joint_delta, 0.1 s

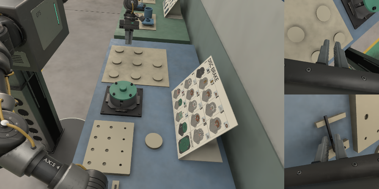R joints 84 62 -117 58 -61 44 88, 469 -549 20, -2 50 -87, -4 87 50, 15. L joints 104 54 -104 123 -58 13 119, 451 227 187, 2 -44 -90, -69 -66 30, 12. Torso joints 786. Base. Camera 583 -790 769, -2 72 -70, 99 9 6

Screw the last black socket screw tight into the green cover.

R509501473515532504525500 L501500501500499501501500 T499 B500500500
